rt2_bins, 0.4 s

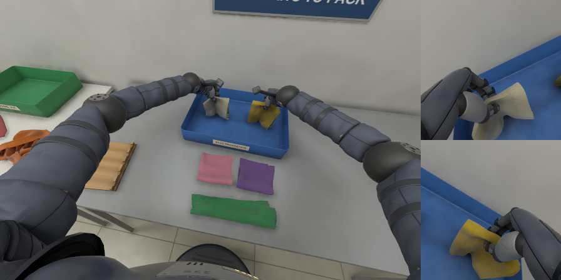R 761 -129 116, 19 13 -97, 98 -8 18, 0, tips 15 41 123, 20 57 125, 3 56 124, -13 51 121, -28 53 109. L 775 101 119, 15 -28 -95, -98 8 -17, 6, tips 16 -36 124, 22 -56 126, 4 -57 125, -13 -50 122, -27 -52 109. Base. Head 10 52. Camera 124 13 640, 60 11 -79, 17 -98 0

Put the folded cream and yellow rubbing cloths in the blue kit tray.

0 109 129 117 128 128 128 255 128 128 128 128 128 128 128 128 128 128 128 128 128 128 128 110 129 118 128 126 128 255 128 128 128 128 128 128 128 128 128 128 128 128 128 128 128 128 128 128 128 128
